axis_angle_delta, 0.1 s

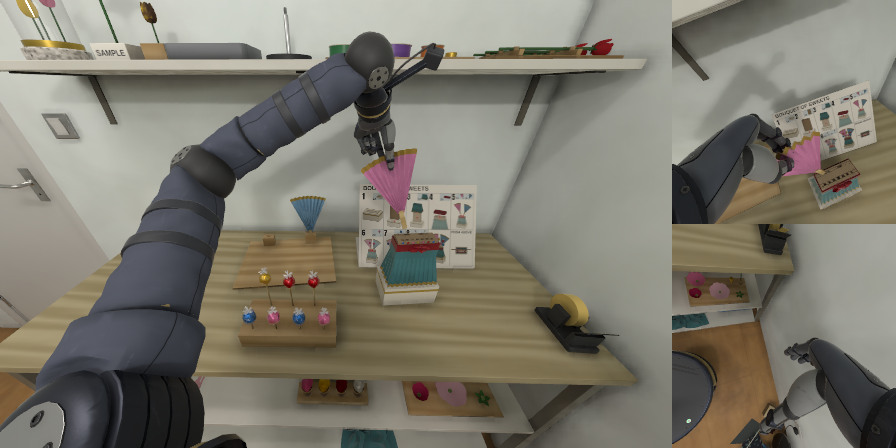R 331 -380 166, -41 11 -91, 88 -24 -42, 96, tips 15 -12 123, 21 106 124, 4 106 125, -13 107 122, -28 104 102. L 618 238 417, 21 -27 -94, -79 -61 0, 2, tips 15 -38 124, 24 -55 125, 6 -54 125, -10 -43 56, -22 -42 51. Base. Head 34 32. Camera 125 50 567, 71 48 -52, 56 -83 0

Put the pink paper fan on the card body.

right position: 0.0 0.0 0.0; thumb: 0.0 0.0 0.0
left position: 0.1 -0.1 -0.3; rotation: 0.41 -0.58 -0.70 0.3; gripper: 0.0; thumb: 0.1 -1.2 -0.4; index: -0.1 0.5 -0.2; middle: 0.0 0.5 -0.2; ring: 0.0 0.1 0.0; little: 0.0 0.0 0.0
base: 0.0 0.0 0.0
head: -0.1 0.0
